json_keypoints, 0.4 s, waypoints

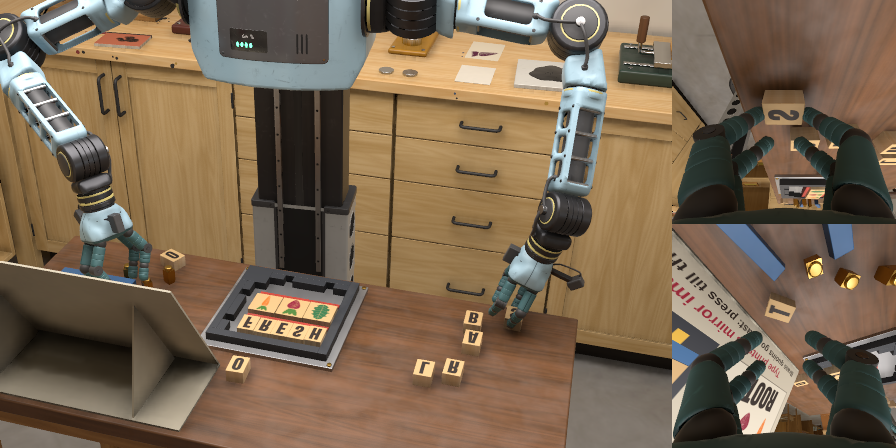R 376 -213 98, 18 27 -94, -83 55 0, 43, tips 19 -30 131, 19 30 131, -19 29 131, -19 -29 131. L 245 444 35, -4 -34 -94, 99 -11 0, 35, tips 19 25 131, 19 -26 131, -19 -19 130, -19 19 129. Base. Camera 1584 391 991, -84 -16 -51, -19 98 0
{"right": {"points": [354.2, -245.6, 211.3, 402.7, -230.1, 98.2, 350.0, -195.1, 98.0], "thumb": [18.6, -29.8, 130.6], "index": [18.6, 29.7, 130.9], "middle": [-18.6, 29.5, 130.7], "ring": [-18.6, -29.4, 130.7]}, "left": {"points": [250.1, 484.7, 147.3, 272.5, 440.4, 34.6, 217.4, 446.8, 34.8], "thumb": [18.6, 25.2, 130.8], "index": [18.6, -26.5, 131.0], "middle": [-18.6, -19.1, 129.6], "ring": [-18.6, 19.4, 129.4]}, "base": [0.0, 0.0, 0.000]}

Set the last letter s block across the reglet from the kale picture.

{"right": {"points": [354.6, -238.8, 185.7, 407.4, -243.0, 73.0, 369.0, -188.5, 72.7], "thumb": [18.6, -31.9, 130.8], "index": [18.6, 31.6, 131.1], "middle": [-18.6, 31.5, 130.8], "ring": [-18.6, -31.4, 130.9]}, "left": {"points": [250.0, 458.8, 199.9, 264.5, 415.4, 87.2, 225.0, 419.9, 87.4], "thumb": [18.6, 16.0, 128.7], "index": [18.6, -12.5, 127.5], "middle": [-18.6, -12.6, 128.2], "ring": [-18.6, 13.5, 128.1]}, "base": [-0.1, 0.0, 0.000]}
